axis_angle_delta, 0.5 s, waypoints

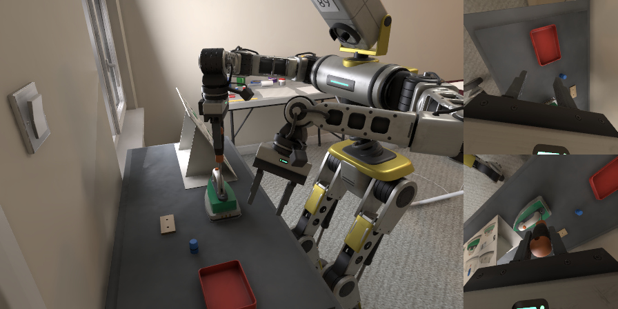R 515 2 252, 0 0 -100, 53 85 0, 33. L 507 240 191, 41 2 -91, 74 -59 32, 54. Base. Camera 783 717 574, -35 -83 -43, -91 41 -4

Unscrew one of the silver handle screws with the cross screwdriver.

right position: -0.3 0.3 0.0; rotation: 0.00 0.00 -1.00 61.9; gripper: 0.0
left position: 0.0 0.0 0.0
base: 0.0 0.0 0.0
